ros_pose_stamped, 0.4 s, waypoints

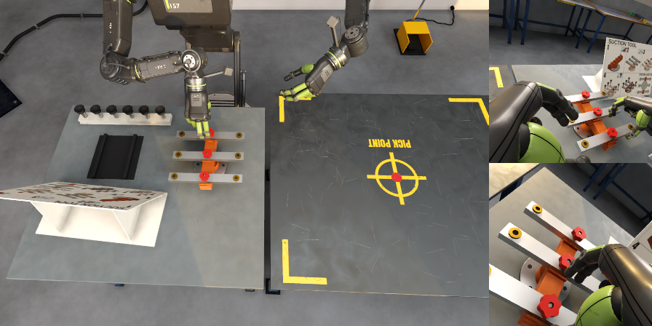R 458 76 146, 0 4 -100, 100 -1 0, 61, tips 15 10 125, 24 86 125, 6 86 125, -10 41 65, -21 39 59. L 406 336 293, -13 -81 -57, -99 16 0, 44, tips 15 -17 124, 24 -76 125, 7 -76 125, -10 -40 66, -21 -39 60. Base. Camera 1013 252 965, -45 -4 -89, -4 100 -3
right_pose: {position: {x: 0.4579, y: 0.0764, z: 0.1464}, orientation: {x: -0.712, y: -0.702, z: -0.016, w: 0.014}}
right_gripper: {position: 0.0612}
right_thumb: {thumb_x: 0.0154, thumb_y: 0.0098, thumb_z: 0.1246}
right_index: {index_x: 0.0236, index_y: 0.0856, index_z: 0.1255}
right_middle: {middle_x: 0.0059, middle_y: 0.0864, middle_z: 0.1250}
right_ring: {ring_x: -0.0102, ring_y: 0.0406, ring_z: 0.0654}
right_little: {little_x: -0.0213, little_y: 0.0389, little_z: 0.0589}
left_pose: {position: {x: 0.4058, y: 0.3361, z: 0.2931}, orientation: {x: 0.573, y: -0.676, z: 0.300, w: 0.353}}
left_gripper: {position: 0.0443}
left_thumb: {thumb_x: 0.0151, thumb_y: -0.0170, thumb_z: 0.1241}
left_index: {index_x: 0.0236, index_y: -0.0762, index_z: 0.1255}
left_middle: {middle_x: 0.0066, middle_y: -0.0765, middle_z: 0.1252}
left_ring: {ring_x: -0.0100, ring_y: -0.0400, ring_z: 0.0662}
left_little: {little_x: -0.0214, little_y: -0.0388, little_z: 0.0599}
base: {forward: 0.0000, left: 0.0000, turn_left: 0.000}

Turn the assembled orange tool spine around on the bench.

right_pose: {position: {x: 0.4573, y: 0.0811, z: 0.1371}, orientation: {x: -0.711, y: -0.704, z: 0.002, w: -0.003}}
right_gripper: {position: 0.0439}
right_thumb: {thumb_x: 0.0153, thumb_y: 0.0192, thumb_z: 0.1240}
right_index: {index_x: 0.0236, index_y: 0.0737, index_z: 0.1250}
right_middle: {middle_x: 0.0059, middle_y: 0.0757, middle_z: 0.1246}
right_ring: {ring_x: -0.0102, ring_y: 0.0401, ring_z: 0.0653}
right_little: {little_x: -0.0208, little_y: 0.0390, little_z: 0.0595}
left_pose: {position: {x: 0.4058, y: 0.3362, z: 0.2931}, orientation: {x: 0.573, y: -0.676, z: 0.300, w: 0.353}}
left_gripper: {position: 0.0441}
left_thumb: {thumb_x: 0.0153, thumb_y: -0.0178, thumb_z: 0.1241}
left_index: {index_x: 0.0235, index_y: -0.0760, index_z: 0.1255}
left_middle: {middle_x: 0.0066, middle_y: -0.0766, middle_z: 0.1252}
left_ring: {ring_x: -0.0101, ring_y: -0.0399, ring_z: 0.0657}
left_little: {little_x: -0.0211, little_y: -0.0388, little_z: 0.0600}
